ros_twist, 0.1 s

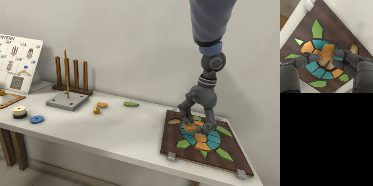R 418 -1015 59, 0 1 -100, 93 36 0, 35, tips 0 -30 159, 15 27 160, -15 28 160. Base. Camera -91 -711 409, 91 -13 -39, -9 -99 11

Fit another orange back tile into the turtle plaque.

twist: {linear: {x: 0.026, y: -0.145, z: -0.023}, angular: {x: 0.01, y: 0.02, z: -1.17}}
gripper: {position: 0.020}
thumb: {thumb_x: 0.000, thumb_y: 0.000, thumb_z: 0.000}
index: {index_x: 0.000, index_y: 0.000, index_z: 0.000}
middle: {middle_x: 0.000, middle_y: 0.000, middle_z: 0.000}
cmd_vel: {linear: {x: 0.000, y: 0.000}, angular: {z: 0.00}}
